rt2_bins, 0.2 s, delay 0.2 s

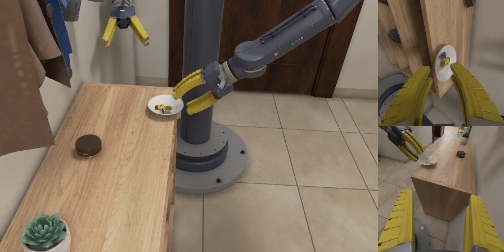R 304 -183 91, 75 48 -46, 54 -84 -1, 110. L 488 100 39, 25 -74 -63, 20 -60 78, 45. Camera 1368 413 653, -76 -25 -60, -34 94 4

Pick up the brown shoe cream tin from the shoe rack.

0 128 128 128 128 128 128 0 132 117 128 128 127 127 153
